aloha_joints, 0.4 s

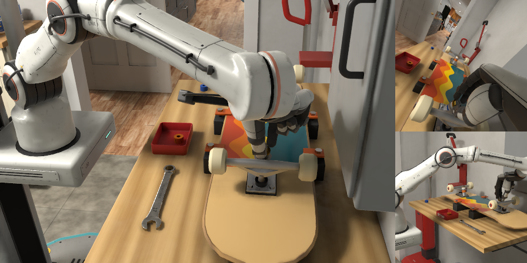R joints 35 48 53 1 130 -158, 643 -199 141, 1 27 -96, 19 94 27, 14, tips 21 47 176, 34 82 178, 9 83 178, -14 57 93, -30 55 84. Torso joints 492. Base. Camera 647 -903 573, -16 85 -50, 99 16 -4
[0.606, 0.830, 0.923, 0.011, 2.264, -2.762, 0.11, 0.021, 0.047, 0.176, 0.034, 0.082, 0.178, 0.009, 0.083, 0.178, -0.014, 0.057, 0.093, -0.030, 0.055, 0.084, 0.492, 0.000, 0.000, 0.000]

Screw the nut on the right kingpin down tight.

[0.635, 0.660, 1.200, 0.273, 1.877, -2.392, 0.00, 0.022, 0.055, 0.175, 0.033, 0.079, 0.177, 0.009, 0.079, 0.176, -0.014, 0.057, 0.090, -0.030, 0.056, 0.081, 0.492, 0.000, 0.000, 0.000]
